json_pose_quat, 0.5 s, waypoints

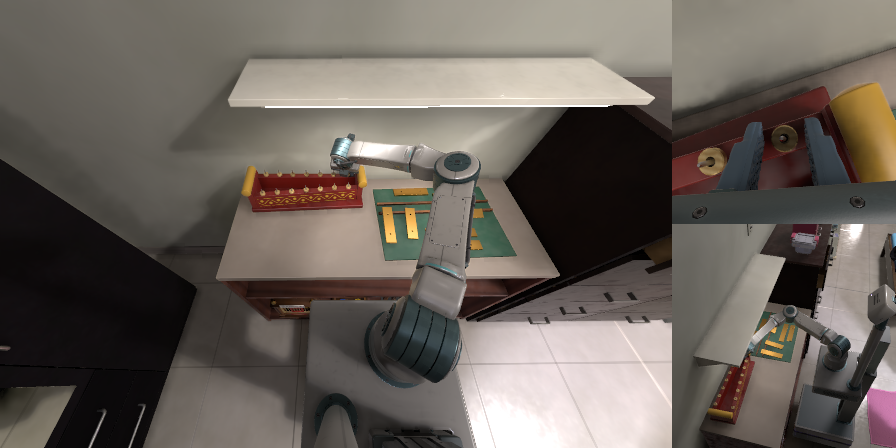R 724 106 109, 49 -12 -86, -22 -97 0, 31. Base. Camera -5 150 775, 57 0 -82, 1 -100 0
{"arm": {"position": [0.724, 0.106, 0.109], "rotation": [0.032, 0.959, -0.108, 0.261], "gripper": 0.031}, "base": [0.000, 0.000, 0.000]}

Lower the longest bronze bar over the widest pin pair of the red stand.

{"arm": {"position": [0.721, 0.101, 0.142], "rotation": [0.032, 0.958, -0.110, 0.261]}}
